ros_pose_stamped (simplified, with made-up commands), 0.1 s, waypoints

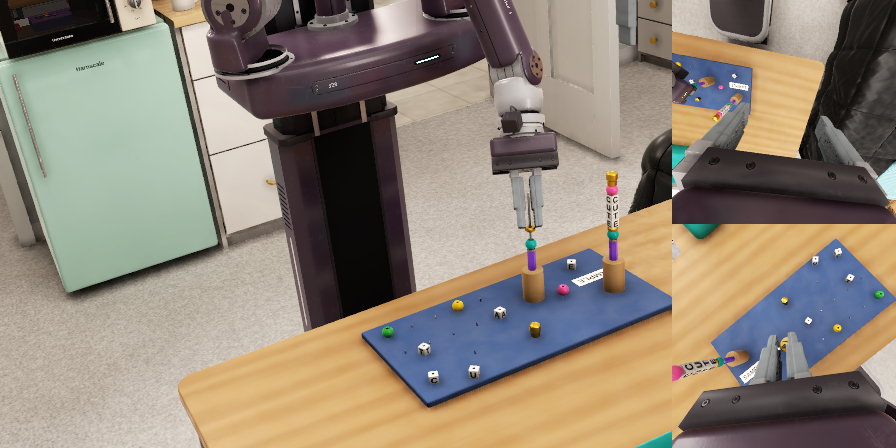R 410 81 142, 45 -25 -85, -49 -87 0, 13. L 344 365 350, 0 0 -100, 0 100 0, 94. Base. Camera 1473 -590 778, -85 30 -43, 39 91 -15
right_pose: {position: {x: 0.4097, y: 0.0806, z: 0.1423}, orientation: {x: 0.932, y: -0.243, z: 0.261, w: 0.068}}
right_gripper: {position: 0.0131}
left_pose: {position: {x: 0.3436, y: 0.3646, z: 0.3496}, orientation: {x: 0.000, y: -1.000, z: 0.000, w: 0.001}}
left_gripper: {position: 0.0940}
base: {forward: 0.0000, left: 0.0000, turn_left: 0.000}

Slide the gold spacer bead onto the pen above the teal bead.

right_pose: {position: {x: 0.4097, y: 0.0807, z: 0.1321}, orientation: {x: 0.931, y: -0.248, z: 0.260, w: 0.068}}
right_gripper: {position: 0.0090}
left_pose: {position: {x: 0.3437, y: 0.3636, z: 0.3501}, orientation: {x: 0.000, y: -1.000, z: 0.000, w: 0.001}}
base: {forward: 0.0001, left: 0.0000, turn_left: 0.000}
